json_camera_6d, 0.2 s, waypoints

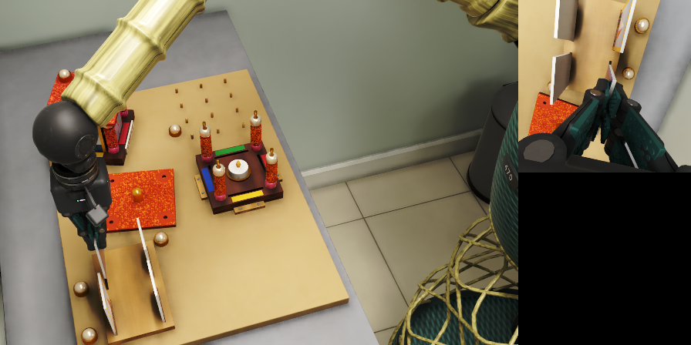R -265 96 1134, 0 65 76, -98 16 -14, 3. Camera 1077, 0 -65 -76
{"arm": {"position": [-0.265, 0.096, 1.134], "rotation": [0.216, 0.743, -0.634, -0.976, 0.161, -0.144], "gripper": 0.003}}

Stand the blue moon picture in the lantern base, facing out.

{"arm": {"position": [-0.247, 0.050, 1.116], "rotation": [-0.113, 0.756, -0.645, -0.994, -0.086, 0.073], "gripper": 0.001}}
